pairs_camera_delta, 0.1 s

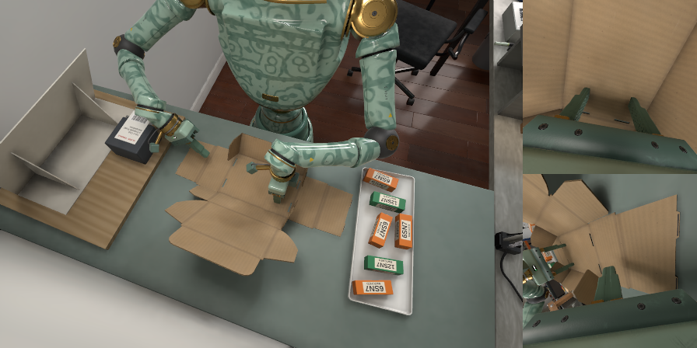R -182 -67 893, 63 58 52, -66 4 75, 0. L 62 47 868, 4 43 90, 32 -86 40, 70. Base. Camera 820, -4 -43 -90

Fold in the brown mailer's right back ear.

R: position x=-20 y=+25 z=-11 rotation rx=-1.2 ry=+1.1 rz=+0.3 | L: position x=+2 y=+4 z=+7 rotation rx=-0.1 ry=+0.2 rz=-0.4 grip=+1 | base forward=+0 left=+0 turn_left=+0.0
